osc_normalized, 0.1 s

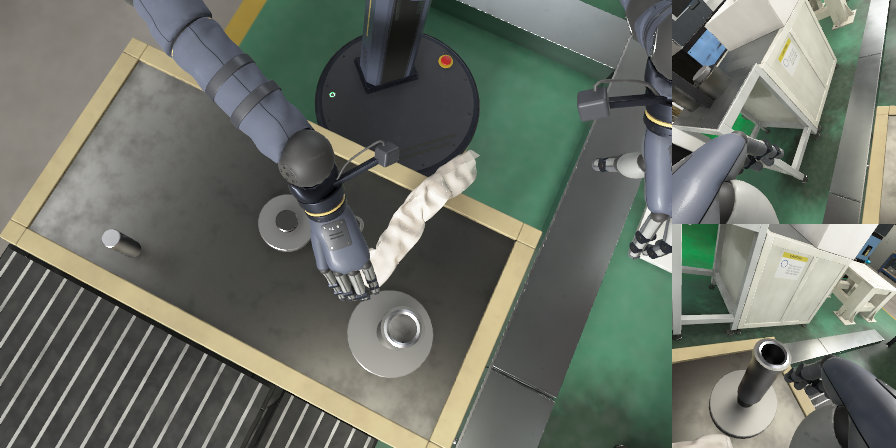R 556 -353 260, 3 20 -98, 100 -6 2, 96, tips 15 -12 123, 21 106 124, 4 106 125, -13 107 122, -28 104 102. L 629 -49 454, 0 0 -100, -100 0 0, 96, tips 15 12 123, 21 -106 124, 4 -106 125, -13 -107 122, -28 -104 102. Camera 687 -443 1093, -22 8 -97, 31 95 1

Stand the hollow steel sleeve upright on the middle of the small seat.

[0.132, 0.023, -0.023, 0.033, -0.008, -0.011, -1.00, 0.000, 0.000, 0.000, 0.000, 0.000, 0.000, 0.000, 0.000, 0.000, 0.000, 0.000, 0.000, 0.000, 0.000, 0.000, 0.000, -0.001, 0.000, 0.000, 0.000, 0.000, -1.00, 0.000, 0.000, 0.000, 0.000, 0.000, 0.000, 0.000, 0.000, 0.000, 0.000, 0.000, 0.000, 0.000, 0.000, 0.000]
